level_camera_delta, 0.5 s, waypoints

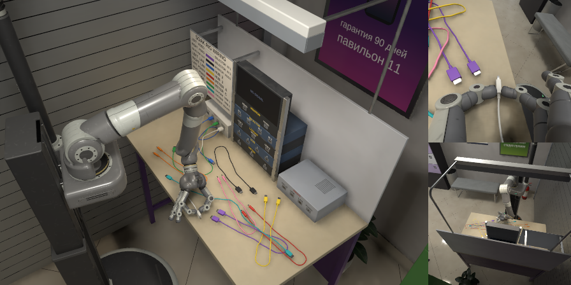R -74 1322 969, 16 69 -70, -93 -14 -35, 7, tips 0 -17 158, 30 94 176, 0 13 160, -30 108 170. Camera 1338, 0 69 73, 100 0 0

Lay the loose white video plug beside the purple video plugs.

R500500500500500500518t500492500i500518491m500510500r500508494
